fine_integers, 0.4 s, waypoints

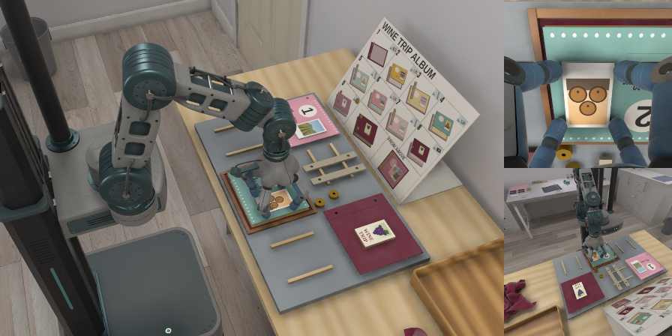R 401 -224 55, 0 0 -100, 70 72 0, 79, tips 0 -49 158, 49 0 158, 0 49 157, -50 0 158. Base. Camera 59 -1006 1111, 23 63 -74, 94 -35 0
40073,-22442,5544,-11785,-29119,-63,7894,0,-4908,15751,4891,0,15774,0,4886,15749,-4952,0,15772,0,0,0

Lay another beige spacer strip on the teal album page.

40107,-22358,6893,-11786,-29123,-65,7755,0,-4850,15766,4830,0,15770,0,4819,15768,-4801,0,15779,-1,1,4
